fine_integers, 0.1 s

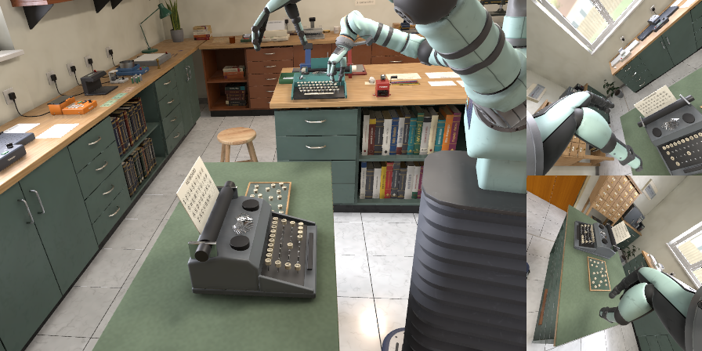R 482 -374 355, 0 0 -100, 50 87 0, 11, tips 12 22 105, 13 55 105, 5 37 63. L 469 239 595, 0 0 -100, -87 -50 0, 81, tips 13 10 103, 18 -89 104, 3 -90 105. Base. Camera 170 1080 746, 35 -82 -46, -93 -36 -7
48175,-37443,35517,-8081,-30335,-6,1117,1239,2236,10468,1288,5526,10511,517,3700,6284,46929,23891,59498,-27180,15662,-12,8060,1269,1030,10332,1783,-8902,10426,343,-8952,10525,0,0,0

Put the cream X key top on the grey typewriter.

48154,-37489,35515,-8081,-30338,-4,1075,1220,2245,10413,1238,5579,10467,513,3694,6286,46901,23837,59517,-27186,15665,-18,8060,1269,1030,10332,1784,-8903,10426,343,-8952,10525,46,62,12
